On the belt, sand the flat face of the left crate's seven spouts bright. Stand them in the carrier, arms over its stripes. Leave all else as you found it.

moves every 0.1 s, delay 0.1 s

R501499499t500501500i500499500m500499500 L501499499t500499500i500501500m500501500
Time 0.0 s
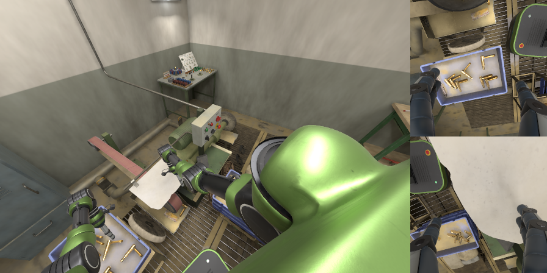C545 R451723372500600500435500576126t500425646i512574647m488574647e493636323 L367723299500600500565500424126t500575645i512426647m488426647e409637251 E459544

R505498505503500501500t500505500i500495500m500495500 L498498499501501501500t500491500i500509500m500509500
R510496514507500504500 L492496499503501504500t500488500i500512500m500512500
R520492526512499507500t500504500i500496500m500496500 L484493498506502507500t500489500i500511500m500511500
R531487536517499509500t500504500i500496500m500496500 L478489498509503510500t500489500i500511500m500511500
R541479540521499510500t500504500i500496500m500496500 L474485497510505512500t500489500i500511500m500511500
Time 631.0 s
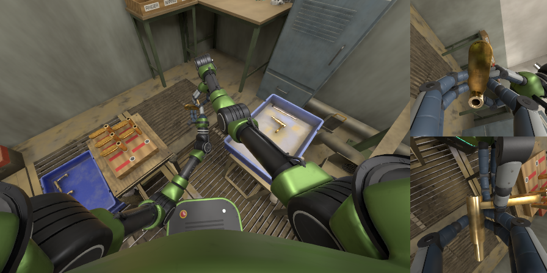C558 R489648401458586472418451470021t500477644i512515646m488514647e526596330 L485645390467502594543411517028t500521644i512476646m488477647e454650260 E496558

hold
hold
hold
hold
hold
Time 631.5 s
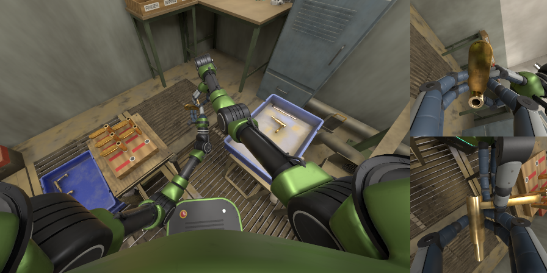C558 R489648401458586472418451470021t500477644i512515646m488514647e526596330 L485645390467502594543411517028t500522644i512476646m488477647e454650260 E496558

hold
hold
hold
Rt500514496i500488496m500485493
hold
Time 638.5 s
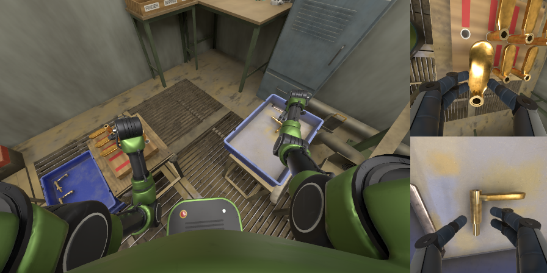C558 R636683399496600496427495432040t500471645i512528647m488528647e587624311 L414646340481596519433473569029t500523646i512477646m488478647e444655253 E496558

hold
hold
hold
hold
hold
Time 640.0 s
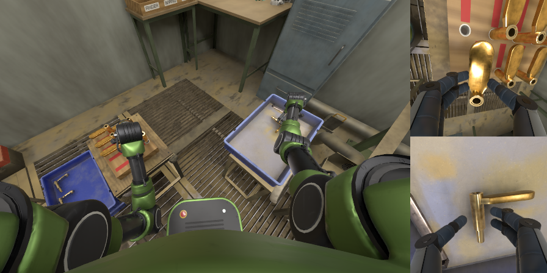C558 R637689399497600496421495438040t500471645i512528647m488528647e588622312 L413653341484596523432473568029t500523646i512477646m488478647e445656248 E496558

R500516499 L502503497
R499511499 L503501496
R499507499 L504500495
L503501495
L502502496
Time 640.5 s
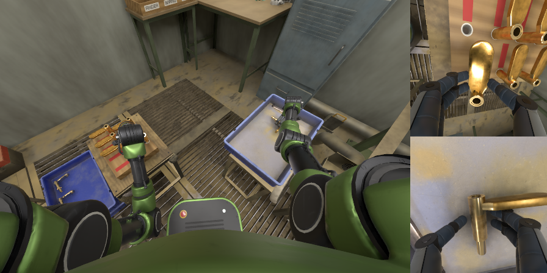C558 R637695399497600496421495439040t500471645i512528647m488528647e589620313 L414655340484596523432472568029t500523646i512477646m488478647e445656246 E496558

L499503499498500498500
Rt500499500 L497502502496500496500
L497501503496500496500
hold
hold
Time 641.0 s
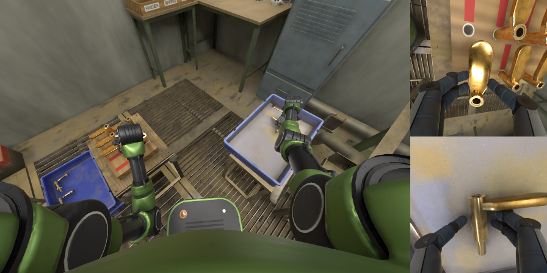C558 R637695399497600496421495439040t500471645i512528647m488528647e589620314 L413656340486597521431476568029t500523645i512476646m488478647e445656247 E496558

hold
Rt500499501
hold
hold
R500500499500500501500t500505500i500495500m500495500 L495501504496501495500
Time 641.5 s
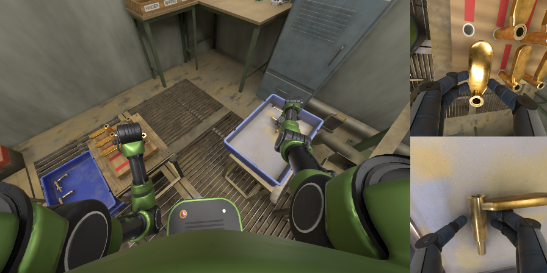C558 R637695399497600497421495439040t500471646i512528647m488528647e589620314 L413656340487597520431476568029t500523645i512476646m488478647e445656248 E496558

R500501499 L491503509492501491500
Rt500506500i500495500m500495500 L487504513489501488500
Rt500505500i500495500m500495500 L486506514488501488500
R499501498499501501500t500505500i500495500m500495500 L488509513489501489500
Rt500505500i500495500m500495500 L490510510491501491500
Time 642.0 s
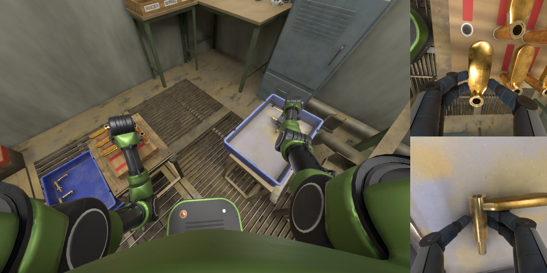C558 R637695399496600497421495439027t500477646i512522647m488522647e589620314 L410657344498599510430491571029t500523645i512476646m488478647e441655258 E496558

Rt500505500i500499500m500499500 L493511506494500494500
Rt500501499i500498499m500498499 L496509503
Rt500508497i500492497m500492497 L498509501
Rt500515494i500486495m500486495 L499507500
Rt500520491i500483494m500483494 L500505499
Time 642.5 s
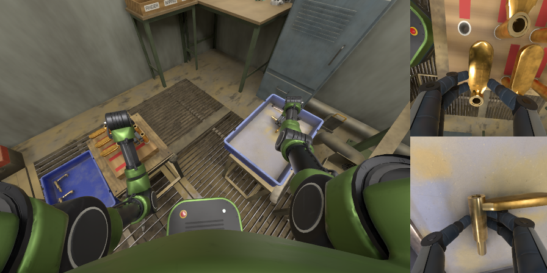C558 R637696399496600496421494439022t500480645i512520646m488520646e589619314 L408662346504600503430501571029t500523645i512476646m488478647e439653263 E496558

Rt500519492 L500502499
hold
hold
hold
hold
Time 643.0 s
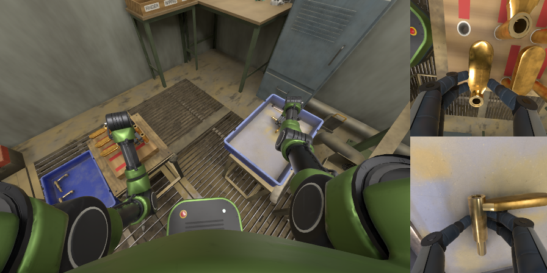C558 R637696399496600496421494439021t500481644i512519646m488519646e589619314 L408662346504600503430501571029t500523645i512476646m488478647e439653262 E496558

hold
hold
hold
R500500499
hold
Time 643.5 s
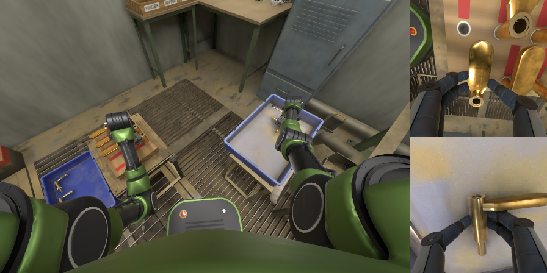C558 R637696399496600496421494439021t500481644i512519646m488519646e589619314 L408662346504600503430501571029t500523645i512476646m488478647e439653262 E496558

hold
hold
hold
hold
hold
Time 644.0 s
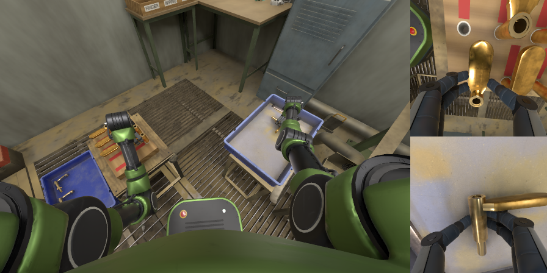C558 R637696399496600496421494439021t500481644i512519646m488519646e589619315 L408662346504600503430501571029t500523645i512476646m488478647e439653262 E496558

hold
hold
hold
hold
hold
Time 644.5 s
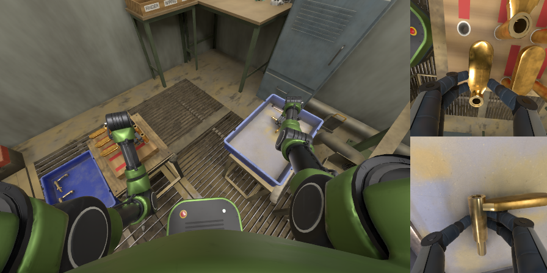C558 R637696399496600496421494439021t500481644i512519646m488519646e589619315 L408662346504600503430501571029t500523645i512476646m488478647e439653262 E496558

hold
hold
hold
L500498499
hold
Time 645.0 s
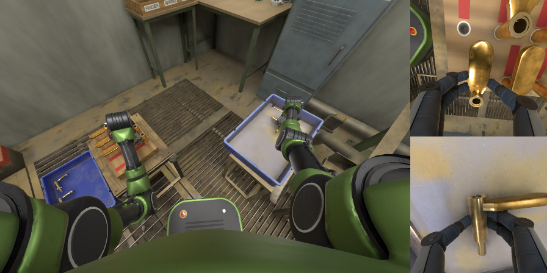C558 R637696399496600496421494439021t500481644i512519646m488519646e589619315 L408662346504600503430501571029t500523645i512476646m488478647e439653262 E496558

hold
hold
L500498499
hold
hold
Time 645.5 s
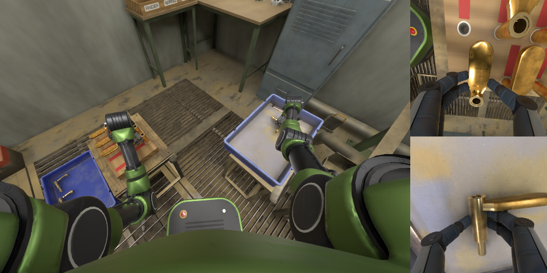C558 R637696399496600496421494439021t500481644i512519646m488519646e589619314 L408662345504600503430501571029t500523645i512476646m488478647e439653262 E496558

Lt500480492i500515495m500518493
Rt500517493 L500500499t500482493i500514496m500516494
R500496499 Lt500492498i500506499m500507498
R499491498t500516494i500485495m500485495 Lt500501500i500499500m500499500
R500481499i500486495m500486495 L500499500t500502500i500498500m500498500
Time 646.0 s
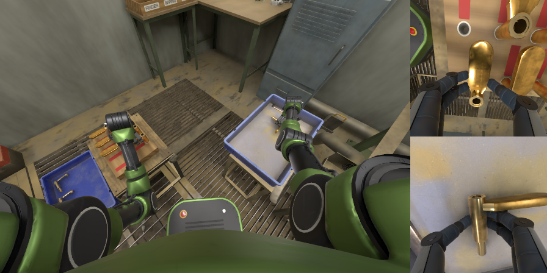C558 R637696399495600496421494439021t500481644i512519646m488519646e589619314 L408662345504600503430501571030t500523646i512476646m488477647e439653262 E496558

R500469499t500515495 Lt500503500i500497500m500497500
R499461498502503502500 Lt500503500i500497500m500496500
R499458496502509506500 Lt500509500i500491500m500491500
R498464493503514509500 L499498499i500493500
R498473492503518512500 L500494499t500506500
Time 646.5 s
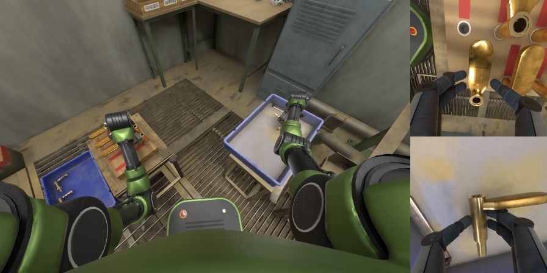C559 R637685398493600498418493443021t500481644i512519647m488519646e588623311 L408662345504600503430501571044t500531646i512469646m488470647e439653262 E496558

R498481491504520513500 L500486499
R498486491504521514500 L500477499
R498488492504522514500 L507468499501501498500
R498490492504522513500 L518462498503503495500
R498490493503522513500 L536465496505506490500
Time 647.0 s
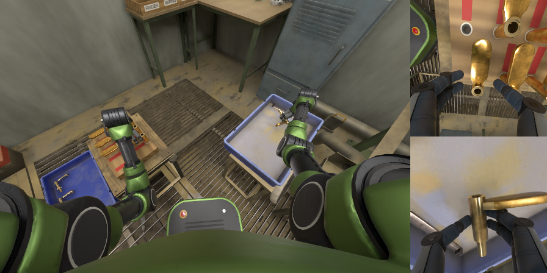C559 R636679395476597507408480466021t500481644i512519647m488519646e591623309 L409655345505600503430501571051t500535646i512466646m488466647e438652265 E496558

R499491493503522513500 L551473494507508486500
R500490493503523513500 L562484491508510484500
R500490493503523513500 L568491489508511482500
R500490493503523513500 L570495488508512482500
R500490493503522513500 L571498486508512481500
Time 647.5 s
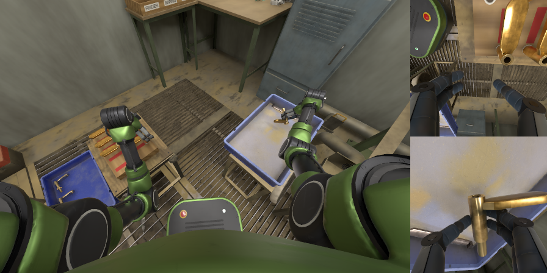C559 R635676393465591521407465493021t500481644i512519647m488519646e593625307 L430647343523597511439506579051t500535646i512466646m488466647e440653265 E496558

R500489493503522513500 L570500485507512481500
R500488493503522513500 L570501483507511481500
R501488493503523513500 L570502482507511481500
R500487493503523513500 L571503482507511481500
R499487493503522513500 L571503483507511480500
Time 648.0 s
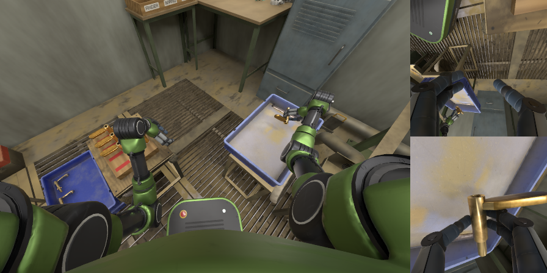C558 R635673391458583536415450518021t500481645i512519647m488519646e595627303 L457647338547587515454510588051t500535646i512466646m488466647e444655253 E496558

R498485492503522513500 L571503483507511480500
R498484492503522513500 L571503484508511480500
R497484492503522513500 L571503484508511480500
R496483492503522514500 L571503484508511480500
R496483492504522514500 L571503485507511479500
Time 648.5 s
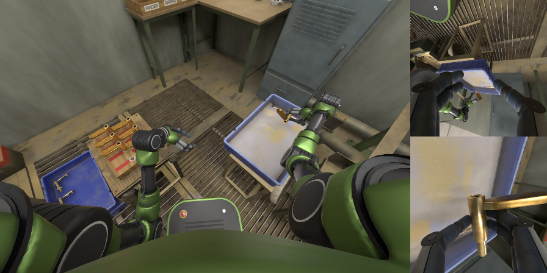C558 R635668389458574552434436539021t500481645i512519647m488519646e595630299 L485647332569572514470511595051t500535646i512466646m488466647e446657240 E496558

R495483491504522514500 L571503485507511479500
R495483491504521514500 L571503485507511480500
R496483491504521513500 L571502485507511480500
R497483491504521513500 L571502484507511480500
R498485492503520512500 L565502485506510482500
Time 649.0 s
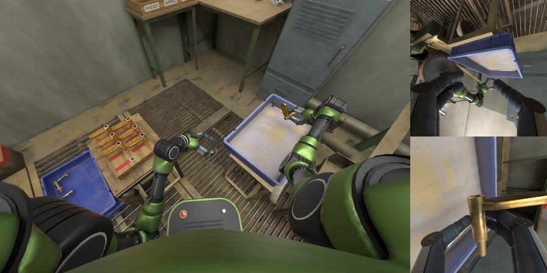C558 R633662387464564567459424551021t500480645i512519646m488519646e594634294 L513648327586551507487508599051t500535646i512466646m488466647e444656232 E496558

R499487492503518511500 L556502486505509484500
R499490494502513508500 L539501489504506488500
hold
L509500497
L503500499
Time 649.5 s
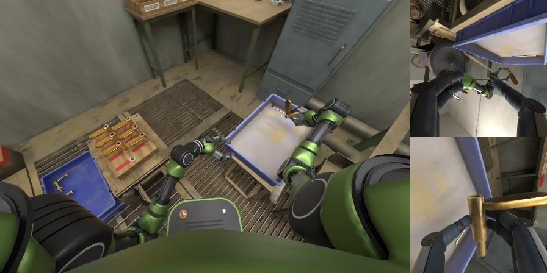C558 R633658385471559576479419555021t500480645i512518646m488518646e593638290 L531648323594535501497504600051t500535646i512466646m488466647e442656232 E496558

hold
hold
hold
B499501499
B492508496
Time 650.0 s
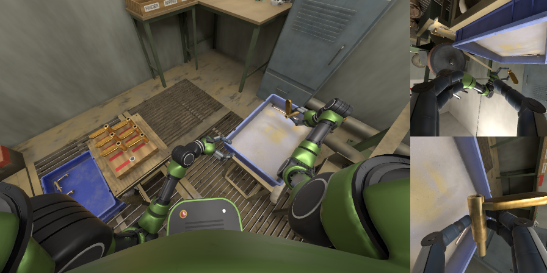C558 R633658385471558576479419555021t500480645i512518646m488518646e593638290 L532648323594535501497503600051t500535646i512466646m488466647e442656232 E496558

B482518491
B471530485
B463538480
B459543478
B460542478
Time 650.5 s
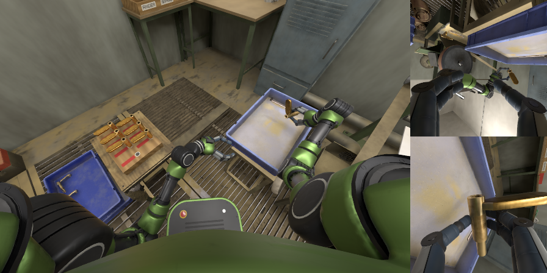C559 R629658381472558576480419555021t500480645i512518646m488518646e589639290 L527649321594534500499503600051t500535646i512466646m488466647e438657233 E496558

B464538480
B471530484
B481520490
L500500500 B492508496
hold
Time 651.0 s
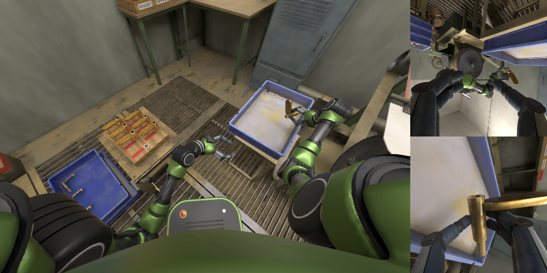C558 R631657388471558576479419554021t500480645i512518646m488518646e591637294 L530647326594534502497503600051t500535646i512466646m488466647e441656235 E496558

hold
hold
hold
hold
hold
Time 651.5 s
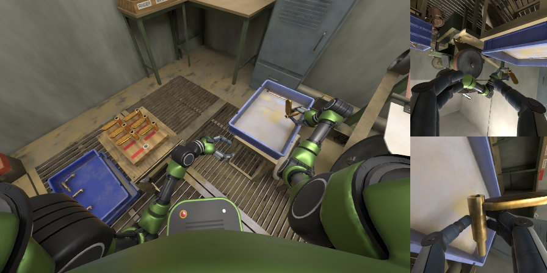C558 R632657387470558576479419554021t500480645i512518646m488518646e592637292 L531647325594535502497503600051t500535646i512466646m488466647e442655233 E496558

hold
hold
hold
hold
hold
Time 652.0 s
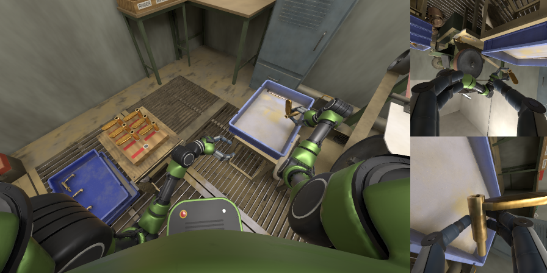C558 R632657387470558576479419555021t500480645i512518646m488518646e592637292 L531647325594535502497503600051t500535646i512466646m488466647e442655233 E496558

hold
hold
hold
hold
hold
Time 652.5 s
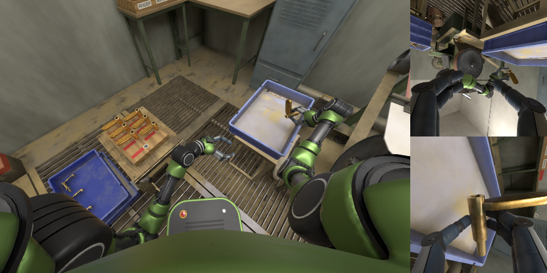C558 R632657387470558576479419555021t500480645i512518646m488518646e592637292 L531647325594535502497503600051t500535646i512466646m488466647e442655233 E496558

hold
hold
hold
hold
hold
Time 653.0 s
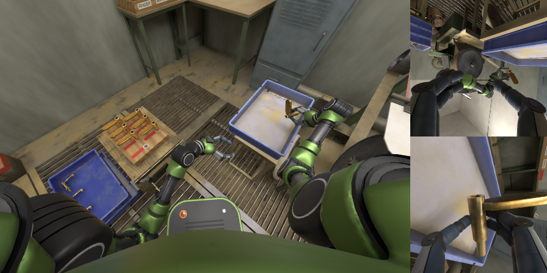C558 R632657387470558576479419555021t500480645i512518646m488518646e592637292 L531647325594535502497503600051t500535646i512466646m488466647e442655233 E496558

hold
hold
hold
hold
hold
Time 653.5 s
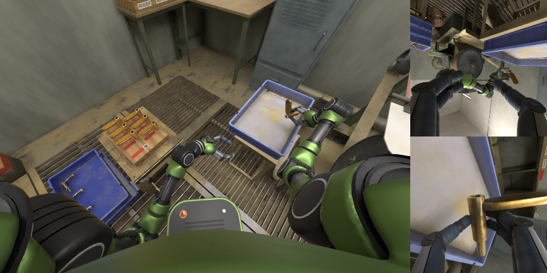C558 R632657387470558576479419555021t500480645i512518646m488518646e592637292 L531647325594535502497503600051t500535646i512466646m488466647e442655233 E496558

hold
hold
hold
R500497498501505499500
R502496496501510499500
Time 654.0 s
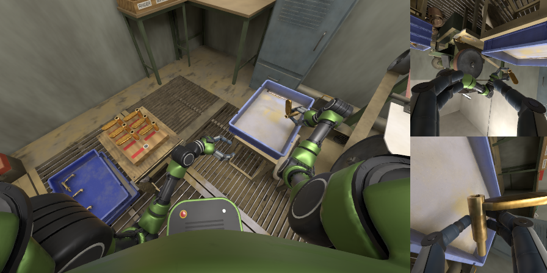C558 R632657387470558576479419555021t500480645i512518646m488518646e592637292 L531647325594535502497503600051t500535646i512466646m488466647e442655233 E496558

R504495493501517498500
R505495489502521499500
R507495485502524499500
R508497481503526500500
R509497477503527501500
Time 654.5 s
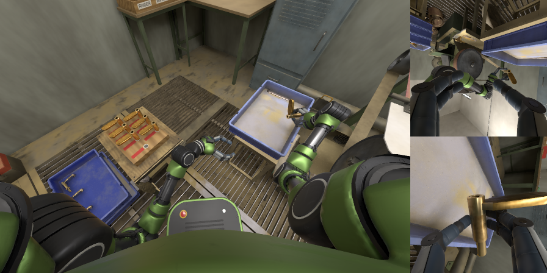C558 R635656384490558581491418557021t500480645i512518646m488518646e588641288 L531647325594535502497503600051t500535646i512466646m488466647e442655233 E496558

R509499473503527502500
R509500468503526503500
R509502464503526504500
R509505460504526505500
R509507457503526506500
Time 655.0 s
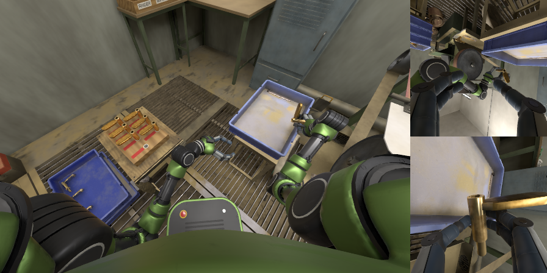C558 R639657374518555582513416553021t500480645i512518646m488518646e581647279 L531647325594535502497503600051t500535646i512466646m488466647e442655234 E496558

R508510454503525507500
R507512451503525508500
R505515449503525509500
R504517447502525510500
R502519445502524511500
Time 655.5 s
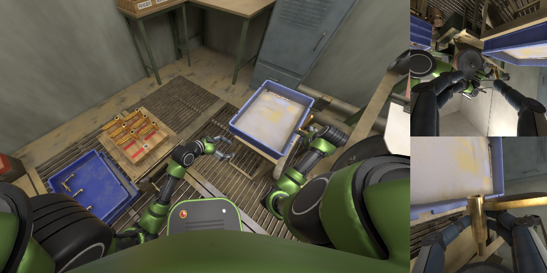C558 R643662356539555574538417541021t500480645i512518646m488518646e574652267 L531647325594535502497503600051t500535646i512466646m488466647e442655234 E496558

R500520444502524512500m500488496
R497522444502523513500
R495524444502523514500
R492525445502522515500
R490525446502522515500
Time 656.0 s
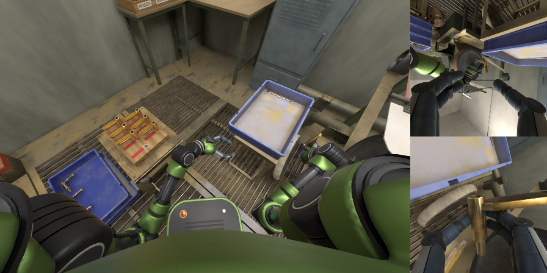C558 R643671335550561561562425524021t500480645i512518646m488518646e564655256 L531647325594535502497503600051t500535646i512466646m488466647e442655234 E496558

R488525448503521516500
R486525449503521516500
R484525452504520517500
R483525455504520517500
R482524459505520517500
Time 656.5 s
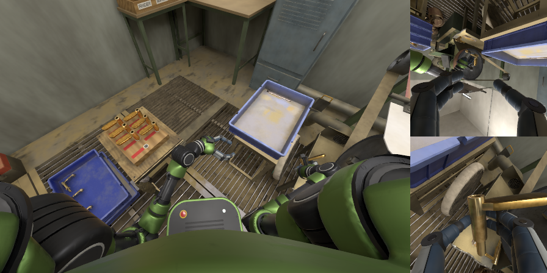C558 R639682315551570549580440501021t500480645i512518646m488518646e553655248 L531647325594535502497503600051t500535646i512466646m488466647e442655234 E496558

R483522462505520517500
R483520466506520517500
R485519470507520517500
R487517474508520516500
R490516477508520515500
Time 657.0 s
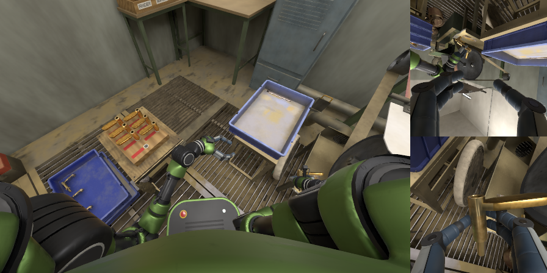C558 R633691301546578542589461475021t500480645i512518646m488518646e544655245 L531647325594535502497503600051t500535646i512466646m488466647e442655234 E496558

R494514480509520515500
R499513483509520514500
R505511486510520514500
R512510486510519513500
R525506483510518512500
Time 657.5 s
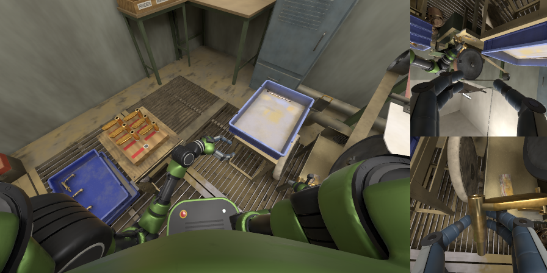C558 R632697294541582540584483448021t500480645i512518646m488518646e540654246 L531647325594535502497503600051t500535646i512466646m488466647e442655234 E496558

R538503478510516510500
R546499473507512507500
R548497469
R542495470
R534495474
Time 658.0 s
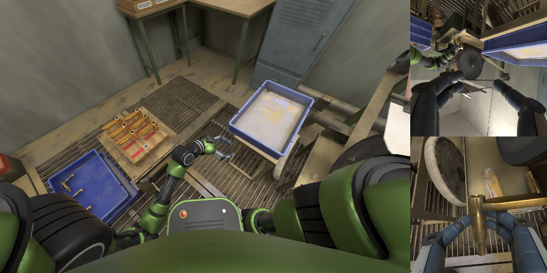C558 R646698286538583542575499434021t500480645i512519646m488519646e551655249 L531647325594535502497503600051t500535646i512466646m488466647e442655234 E496558

R525496480
R518496485
R512497491
hold
hold
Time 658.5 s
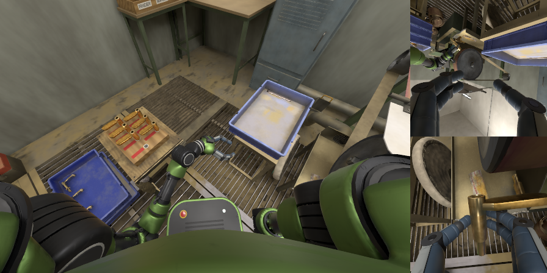C558 R655698279538583542575499433021t500480645i512519646m488519646e561655249 L531647325594535502497503600051t500535646i512466646m488466647e442655234 E496558

hold
hold
hold
hold
hold
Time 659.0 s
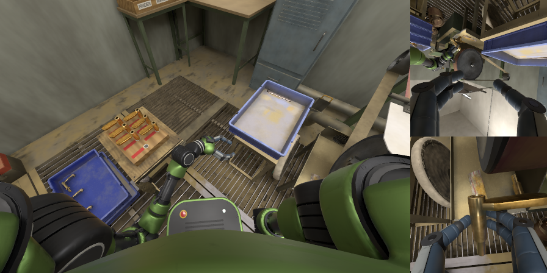C558 R656698279538583541575499433021t500480645i512519646m488519646e562655249 L531647325594535502497503600051t500535646i512466646m488466647e442655234 E496558

hold
hold
Rt500519492i500483493m500484494
Rt500528486i500476489m500477490
Rt500530485i500474488m500475489
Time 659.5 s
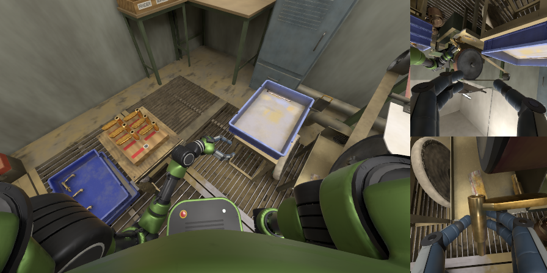C558 R656698279538583541575499433021t500481645i512519646m488518646e562655249 L531647325594535502497503600051t500535646i512466646m488466647e442655234 E496558

hold
Rm500475488
hold
hold
hold
